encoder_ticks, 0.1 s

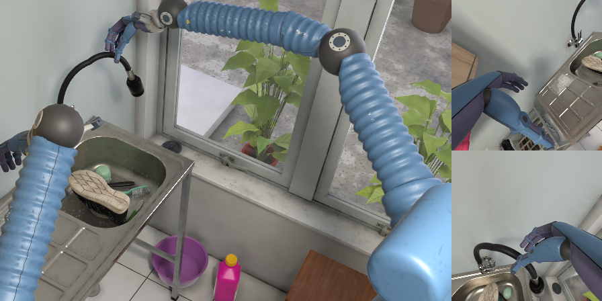R joints -64 144 45 57 -53 29 -135, 1044 -414 1190, 25 51 -82, 90 -44 0, 41, tips 15 13 144, 23 70 142, 6 70 142, -10 71 137. L joints 86 32 -59 98 57 -99 54, 786 113 1265, 0 0 -100, -100 0 0, 116, tips 15 27 139, 23 -111 142, 6 -111 142, -11 -111 137. Torso joints 429. Camera 48 683 2235, 34 -64 -69, -82 -56 11
1325,3685,2555,2698,1443,2383,515,41,15,13,144,23,70,142,6,70,142,-10,71,137,3029,2413,1373,3167,2691,919,2662,116,15,27,139,23,-111,142,6,-111,142,-11,-111,137,429

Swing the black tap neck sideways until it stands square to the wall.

1325,3687,2552,2698,1442,2381,519,42,15,13,144,23,70,142,6,70,142,-10,70,137,3029,2412,1373,3166,2691,919,2661,116,15,27,139,23,-111,142,6,-111,142,-11,-111,137,429
